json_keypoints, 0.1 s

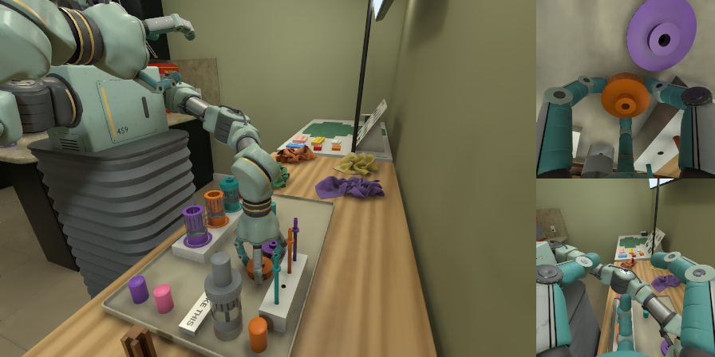R 399 -141 474, 0 100 0, 83 0 -55, 72, tips 0 -44 146, 38 22 146, -38 22 146. L 550 -130 21, 0 0 -100, 64 77 0, 53, tips 0 35 146, 30 -17 146, -30 -17 146. Base. Camera 739 -537 431, -35 85 -39, 93 37 -2
{"right": {"points": [398.5, -260.9, 474.6, 360.4, -140.8, 499.6, 437.0, -141.0, 449.0], "thumb": [0.0, -44.0, 146.1], "index": [37.9, 21.6, 146.4], "middle": [-38.1, 22.1, 146.1]}, "left": {"points": [549.4, -130.0, 140.8, 573.0, -101.7, 20.9, 526.1, -157.6, 20.7], "thumb": [0.0, 34.5, 145.8], "index": [30.2, -17.0, 145.7], "middle": [-29.8, -17.0, 146.0]}, "base": [0.0, 0.0, 0.000]}

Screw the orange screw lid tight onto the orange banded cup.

{"right": {"points": [398.3, -260.7, 474.6, 360.4, -140.6, 499.6, 436.7, -140.8, 449.1], "index": [38.0, 21.6, 146.3], "middle": [-38.4, 22.3, 146.0]}, "left": {"points": [549.7, -129.8, 146.6, 568.5, -107.3, 26.7, 531.3, -151.7, 26.5], "thumb": [0.0, 12.3, 137.3], "index": [2.1, -1.7, 132.1], "middle": [-1.5, -0.5, 131.5]}, "base": [-0.2, 0.1, 0.000]}
